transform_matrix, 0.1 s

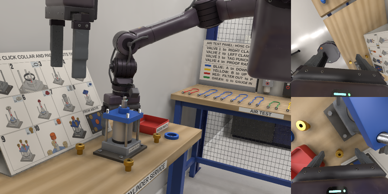R 552 -165 24, 0 0 -100, 48 87 0, 100. L 392 273 287, 0 0 -100, 86 -50 0, 110. Base. Camera 27 678 358, 45 -87 -21, -88 -48 8
right matrix: -0.875 0.484 0.001 0.552 0.484 0.875 -0.002 -0.165 -0.002 -0.001 -1.000 0.024; gripper: 0.100
left matrix: 0.505 0.863 0.002 0.392 0.863 -0.505 0.000 0.273 0.001 0.002 -1.000 0.287; gripper: 0.110
base: 0.000 0.000 0.000

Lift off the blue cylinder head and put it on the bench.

right matrix: -0.875 0.484 0.002 0.552 0.484 0.875 -0.001 -0.165 -0.003 0.000 -1.000 0.035
